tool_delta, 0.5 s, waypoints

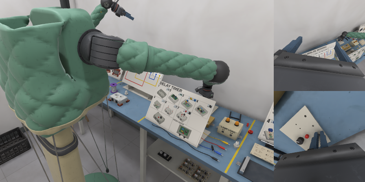R 541 814 1240, 0 100 0, -42 1 91, 8. L -51 184 1527, 83 51 25, 23 9 -97, 110. Base. Camera 840, 0 49 87, 100 1 0

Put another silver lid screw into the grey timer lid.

R553532327500500475492 L500500500 B500500500
